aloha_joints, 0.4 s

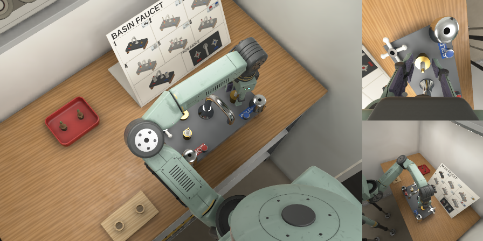R joints -18 116 73 109 60 96 -164, 533 -290 113, 0 0 -100, -93 37 0, 44. Torso joints 579. Base. Camera 222 269 1328, 27 -28 -92, -64 -77 5
[-0.319, 2.022, 1.279, 1.899, 1.048, 1.672, -2.867, 0.37, 0.579, 0.000, 0.000, 0.000]

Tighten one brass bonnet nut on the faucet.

[-0.317, 2.023, 1.277, 1.897, 1.049, 1.676, -2.853, 0.20, 0.579, 0.000, 0.000, 0.000]
